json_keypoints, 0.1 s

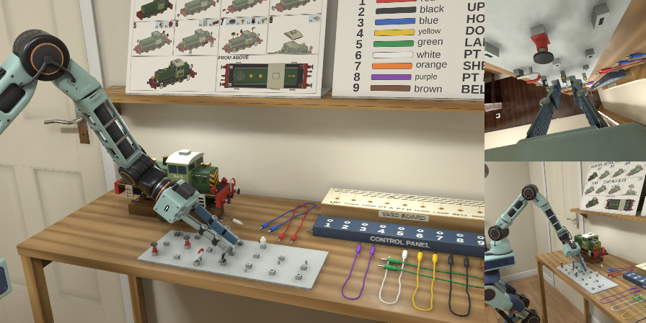R 410 -459 844, 0 -82 -57, 100 1 -1, 25. Base. Camera -535 -928 1376, 87 38 -31, 39 -92 -5
{"arm": {"points": [409.9, -360.7, 912.1, 387.7, -459.6, 844.1, 432.6, -459.2, 843.7]}, "base": [0.0, 0.0, 0.000]}

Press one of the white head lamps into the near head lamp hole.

{"arm": {"points": [409.9, -360.3, 907.4, 387.9, -459.3, 839.4, 432.8, -458.9, 839.0]}, "base": [-0.1, -0.1, 0.000]}
